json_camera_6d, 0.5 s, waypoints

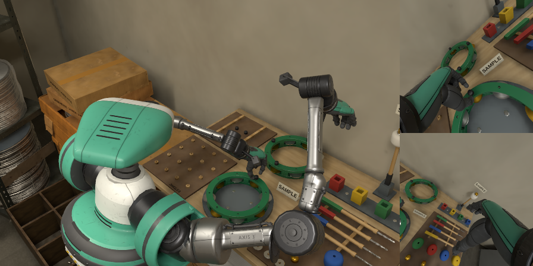R 344 -3 1118, 6 80 60, 74 -44 50, 96, tips 15 -12 123, 21 106 124, 4 106 125, -13 107 122, -28 104 102. L 207 150 1506, 7 80 60, -80 40 -44, 14, tips 15 -27 125, 15 -67 126, 7 -43 71, -10 -40 65, -22 -39 58. Base. Camera 1107, -6 -80 -60
{"right": {"position": [0.344, -0.003, 1.118], "rotation": [-0.666, -0.415, 0.620, 0.743, -0.440, 0.504], "gripper": 0.096, "thumb": [0.015, -0.012, 0.123], "index": [0.021, 0.106, 0.124], "middle": [0.004, 0.106, 0.125], "ring": [-0.013, 0.107, 0.122], "little": [-0.028, 0.104, 0.102]}, "left": {"position": [0.207, 0.150, 1.506], "rotation": [0.594, 0.450, -0.667, -0.802, 0.400, -0.444], "gripper": 0.014, "thumb": [0.015, -0.027, 0.125], "index": [0.015, -0.067, 0.126], "middle": [0.007, -0.043, 0.071], "ring": [-0.010, -0.040, 0.065], "little": [-0.022, -0.039, 0.058]}, "base": [0.000, 0.000, 0.000]}

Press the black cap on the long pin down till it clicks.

{"right": {"position": [0.344, -0.003, 1.118], "rotation": [-0.666, -0.415, 0.620, 0.743, -0.440, 0.504], "gripper": 0.096, "thumb": [0.015, -0.012, 0.123], "index": [0.021, 0.106, 0.124], "middle": [0.004, 0.106, 0.125], "ring": [-0.013, 0.107, 0.122], "little": [-0.028, 0.104, 0.102]}, "left": {"position": [0.185, 0.148, 1.491], "rotation": [0.594, 0.450, -0.667, -0.802, 0.400, -0.445], "gripper": 0.014, "thumb": [0.015, -0.027, 0.125], "index": [0.015, -0.066, 0.126], "middle": [0.007, -0.043, 0.073], "ring": [-0.010, -0.040, 0.066], "little": [-0.022, -0.039, 0.059]}, "base": [0.000, 0.000, 0.000]}
